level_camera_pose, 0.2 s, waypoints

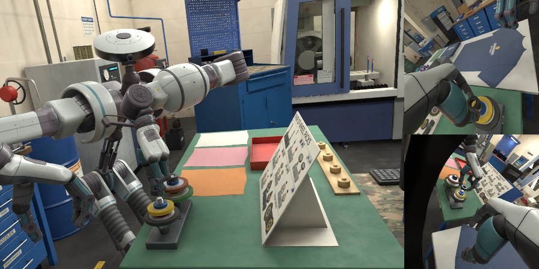R -328 320 580, 0 100 -1, 80 1 60, 58, tips 21 18 154, 30 97 155, 6 97 155. L -167 375 833, -1 100 1, -53 -1 85, 19, tips 22 -29 153, 23 -82 155, 9 -56 79. Base. Camera 546, -3 28 96, 99 11 0
R418580395500600499580501560058t500500500i500500500m500500500 L458594458499600501447499585019t500500500i500500500m500500500 B500500500

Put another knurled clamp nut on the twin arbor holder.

R418580395500600499580501560059 L458595458499600500447500585004t501489498i502511497
